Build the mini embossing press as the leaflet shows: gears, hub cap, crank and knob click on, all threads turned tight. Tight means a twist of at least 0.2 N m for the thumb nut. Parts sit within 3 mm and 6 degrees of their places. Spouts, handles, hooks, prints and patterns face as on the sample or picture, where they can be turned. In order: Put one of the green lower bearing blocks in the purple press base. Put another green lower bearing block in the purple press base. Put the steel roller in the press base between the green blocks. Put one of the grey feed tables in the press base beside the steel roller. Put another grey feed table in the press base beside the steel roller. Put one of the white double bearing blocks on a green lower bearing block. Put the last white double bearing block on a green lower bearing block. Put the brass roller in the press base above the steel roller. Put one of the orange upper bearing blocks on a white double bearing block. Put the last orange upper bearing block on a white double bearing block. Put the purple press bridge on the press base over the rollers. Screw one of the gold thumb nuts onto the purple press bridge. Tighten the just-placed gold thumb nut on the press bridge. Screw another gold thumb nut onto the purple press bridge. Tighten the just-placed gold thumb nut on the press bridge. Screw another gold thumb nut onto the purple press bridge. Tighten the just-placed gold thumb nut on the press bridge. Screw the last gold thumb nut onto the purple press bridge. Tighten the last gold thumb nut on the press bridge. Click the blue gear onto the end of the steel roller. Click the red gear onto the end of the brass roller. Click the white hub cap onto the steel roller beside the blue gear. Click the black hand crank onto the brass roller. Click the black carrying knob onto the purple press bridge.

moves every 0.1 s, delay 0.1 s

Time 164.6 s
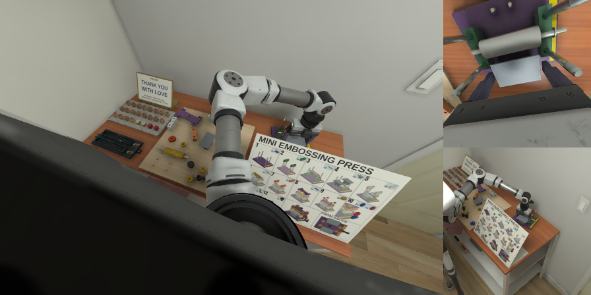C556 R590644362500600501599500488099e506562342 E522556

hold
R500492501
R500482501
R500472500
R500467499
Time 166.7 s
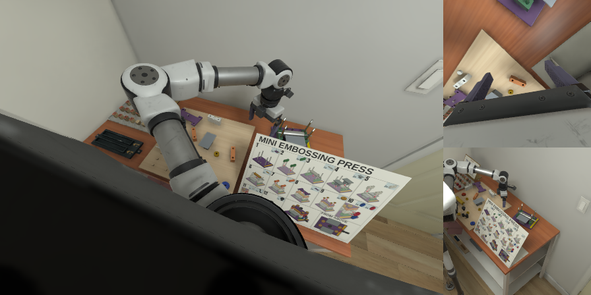C556 R541619363500600500559500419110e462550326 E522556

R458501501500520500500
R458500501500520500500
R459500501500520500500
R459500501499521500500
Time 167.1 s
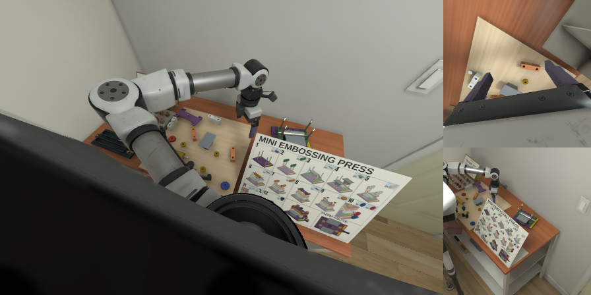C556 R524619363500600501534501406110e449552317 E522556

R459503501499520500500
R460505501500520500500
R462509501500520500500
R464512500500520500500
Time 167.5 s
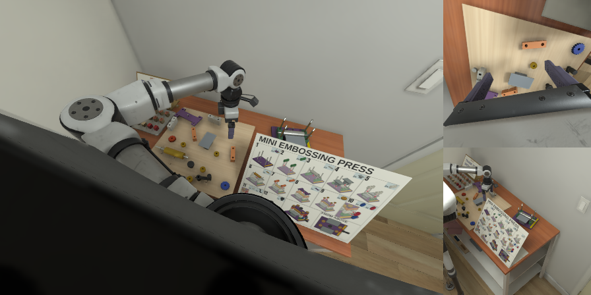C556 R507620363501600500505500400110e439555307 E522556

R465516500500520501500
R466519501500520501500
R469522501500520500500
R471523501500519500500
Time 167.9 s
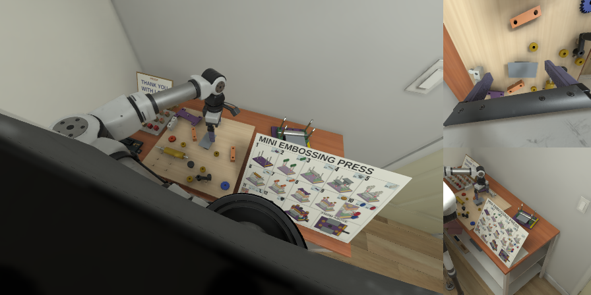C556 R493627363500600500477500403110e432560299 E522556

R477519500500515500500
R484514500500511500500
R492507500500506500500
R497503500
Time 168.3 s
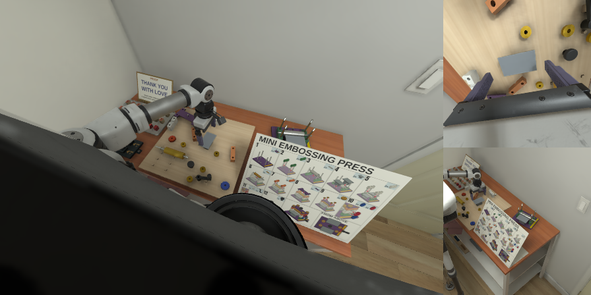C556 R484634363500600500458500409110e429565294 E522556

hold
hold
hold
Re502493502
Re504478502
